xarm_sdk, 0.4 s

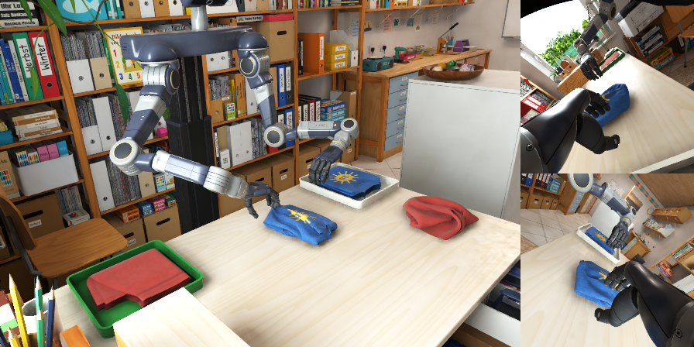R 459 -99 104, 3 31 -95, 4 95 31, 50, tips 15 14 125, 21 79 126, 4 79 125, -13 80 122, -28 81 109. L 444 204 104, 1 -31 -95, -1 95 -31, 50, tips 15 -14 124, 21 -79 125, 4 -79 126, -13 -80 122, -28 -82 110. Base. Camera 1342 -875 717, -70 61 -38, 67 74 -5
right.set_servo_cartesian([459.0, -99.0, 103.8, 162.1, 0.6, 177.2])
right.set_gripper_position(445)
right.move_thumb(14.8, 14.1, 124.6)
right.move_index(21.0, 79.4, 125.7)
right.move_middle(4.0, 79.3, 125.4)
right.move_ring(-12.6, 79.7, 121.7)
right.move_little(-27.9, 81.4, 109.2)
left.set_servo_cartesian([444.0, 203.7, 104.1, -161.9, 0.5, -179.1])
left.set_gripper_position(445)
left.move_thumb(15.2, -14.1, 124.0)
left.move_index(21.1, -79.3, 125.2)
left.move_middle(4.0, -79.4, 125.5)
left.move_ring(-12.8, -80.1, 121.9)
left.move_little(-27.7, -82.2, 109.6)
base.move(0.0, 0.0, 0.0)

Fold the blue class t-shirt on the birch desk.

right.set_servo_cartesian([464.6, -100.1, 100.2, 162.1, 0.2, 177.2])
right.set_gripper_position(447)
right.move_thumb(15.0, 13.9, 124.6)
right.move_index(20.9, 79.6, 125.7)
right.move_middle(4.0, 79.4, 125.4)
right.move_ring(-12.5, 79.9, 121.7)
right.move_little(-27.8, 81.5, 109.1)
left.set_servo_cartesian([450.4, 203.1, 101.2, -161.9, 0.3, -179.1])
left.set_gripper_position(447)
left.move_thumb(15.4, -13.3, 124.8)
left.move_index(21.4, -80.0, 125.5)
left.move_middle(3.9, -79.9, 125.5)
left.move_little(-27.6, -82.2, 109.6)
base.move(-28.4, 5.1, 0.0)
